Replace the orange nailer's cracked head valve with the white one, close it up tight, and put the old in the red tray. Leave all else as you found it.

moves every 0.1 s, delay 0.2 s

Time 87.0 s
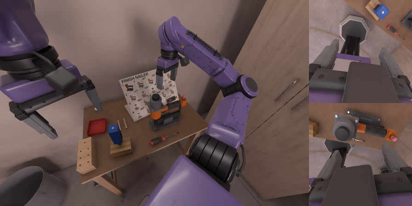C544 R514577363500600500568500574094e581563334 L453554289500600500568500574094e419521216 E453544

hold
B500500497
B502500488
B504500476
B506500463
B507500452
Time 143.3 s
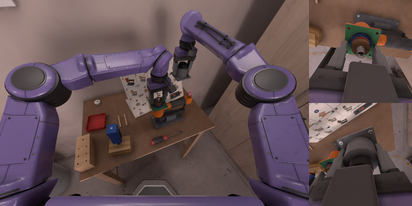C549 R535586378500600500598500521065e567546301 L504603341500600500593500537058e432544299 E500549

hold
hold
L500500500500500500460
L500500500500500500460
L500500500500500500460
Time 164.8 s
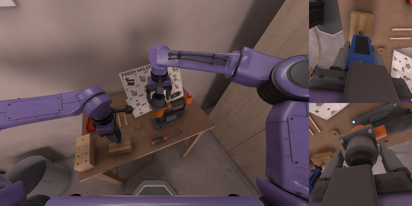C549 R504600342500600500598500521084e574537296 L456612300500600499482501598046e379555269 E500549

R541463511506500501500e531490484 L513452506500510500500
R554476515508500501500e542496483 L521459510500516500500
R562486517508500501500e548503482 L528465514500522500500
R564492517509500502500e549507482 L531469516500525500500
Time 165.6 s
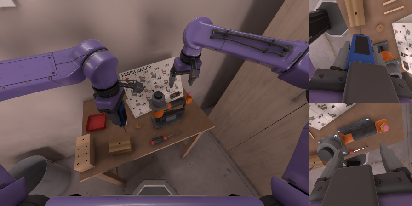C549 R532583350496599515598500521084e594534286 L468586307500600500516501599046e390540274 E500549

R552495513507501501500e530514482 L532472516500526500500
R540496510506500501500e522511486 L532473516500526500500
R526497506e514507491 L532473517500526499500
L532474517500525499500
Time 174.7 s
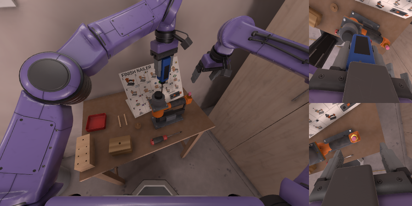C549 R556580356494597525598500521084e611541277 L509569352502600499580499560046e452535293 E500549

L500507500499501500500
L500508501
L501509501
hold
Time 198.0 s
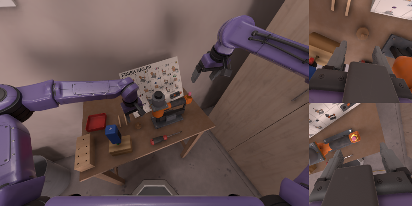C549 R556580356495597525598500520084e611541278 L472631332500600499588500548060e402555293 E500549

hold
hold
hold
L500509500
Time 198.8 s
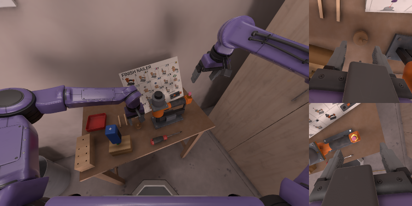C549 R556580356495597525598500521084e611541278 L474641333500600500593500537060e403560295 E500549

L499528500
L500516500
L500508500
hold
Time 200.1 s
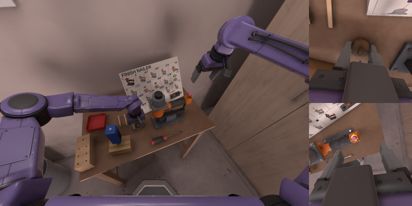C549 R556580356495597525598500521084e611541278 L474653333500600500593500537040e405566297 E500549

L481473504500498500500
L465471507499495500500
L450471510499493500500
L441474511499493500500
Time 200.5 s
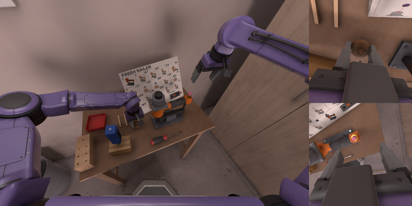C549 R556580356494597525598500521084e611541278 L470647334500600501593500538040e403564295 E500549

L436479509500493500500
L434483507500493500500
L433486505500492501500
L432488504500492501500e469504465
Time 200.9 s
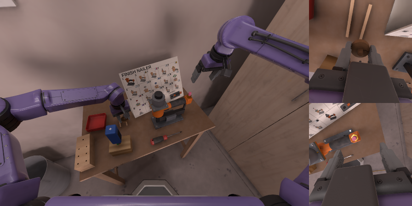C549 R556580356494597525598500521084e611541278 L452639337501600500589499545040e392560286 E500549

L432488502499492501500
L432488502499492501500
L434487501500493501500
L439487501500493501500
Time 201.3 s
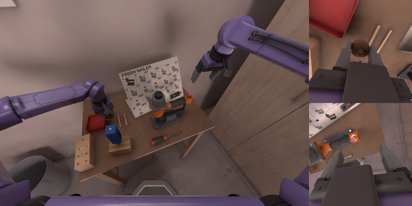C549 R556580356494597525598500521084e611541278 L430635338501600500585499553040e381560274 E500549

L451489500
L463491501500496500500
L479495500
hold
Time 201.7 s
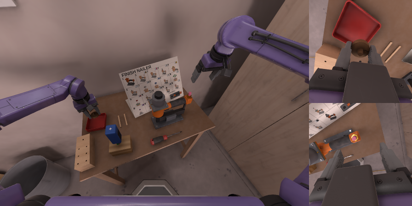C549 R556580356494597525598500521084e611541278 L411631338501600500581499559040e375562264 E500549

hold
hold
hold
L500509501
L499519502
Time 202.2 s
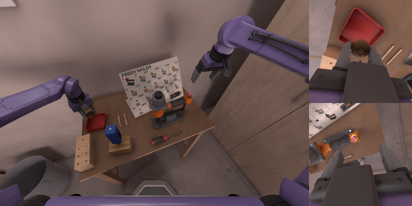C549 R556580356495597525598500520084e611541278 L407630338501600500580499560040e373562262 E500549

L499535502499500501500
L500544503
L500547501
L500541500
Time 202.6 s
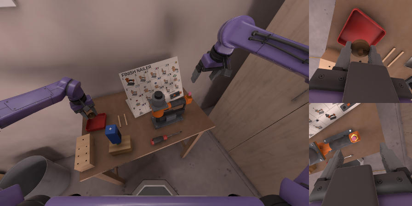C549 R556580356495597525598500521084e611541278 L407635338500600500580500560040e374563263 E500549

L500531500
L500522500
L500513500
hold
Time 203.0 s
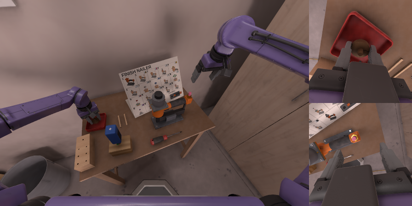C549 R556580356495597525598500521084e611541278 L407649339500600499580501560040e375566267 E500549

L500502500
hold
hold
L500500499500500500515
L500500499500500500514
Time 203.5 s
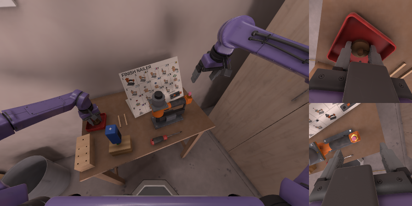C549 R556580356495597525598500520084e611541278 L407652339500600500580500560040e375567267 E500549

L500500500
hold
L500495500
L500485500
L500470500
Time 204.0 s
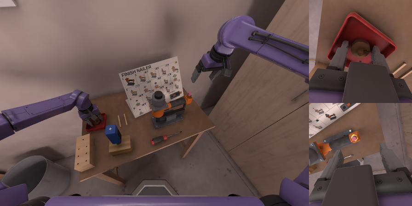C549 R556580356495597525598500520084e611541278 L407652339500600500580500560054e375567267 E500549

L500454500
L500441500
L501433500
L501431500e499485492
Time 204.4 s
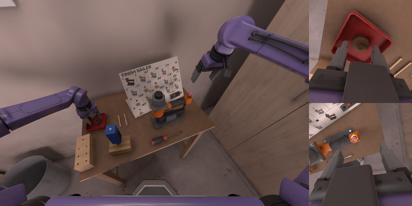C549 R556580356495597525598500520084e611541278 L407645339500600500580500560054e375565265 E500549

L500432500
L500441500
L500453500
L500469500
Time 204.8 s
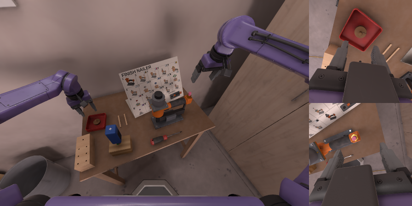C549 R556580356495597525598500521084e611541278 L407623339500600500580500560054e374560262 E500549

hold
L500494500
hold
hold
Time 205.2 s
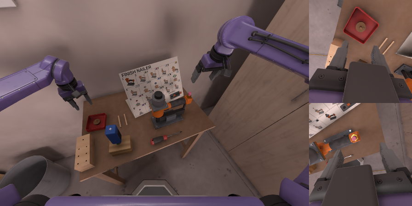C549 R556580356495597525598500521084e611541278 L407610339500600500580500560054e374556261 E500549

hold
hold
hold
hold
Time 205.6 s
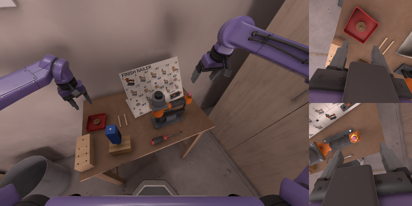C549 R556580356495597525598500520084e611541278 L407610339500600500580500560054e375556261 E500549

hold
hold
hold
hold
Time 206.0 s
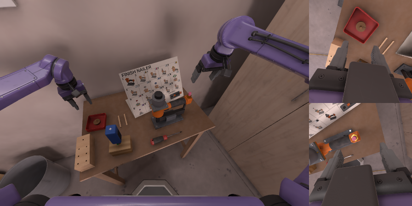C549 R556580356495597525598500520084e611541278 L407610339500600500580500560054e375556261 E500549

done
